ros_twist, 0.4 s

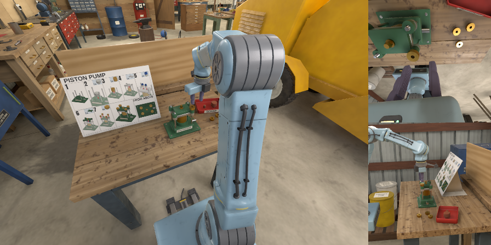R 513 -133 191, 1 0 -100, 18 -98 0, 38. Base. Camera 16 153 573, 67 -28 -69, -38 -92 0

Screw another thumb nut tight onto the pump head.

twist: {linear: {x: 0.021, y: -0.065, z: -0.029}, angular: {x: -0.01, y: 0.02, z: 1.86}}
gripper: {position: 0.038}
cmd_vel: {linear: {x: 0.000, y: 0.000}, angular: {z: 0.000}}
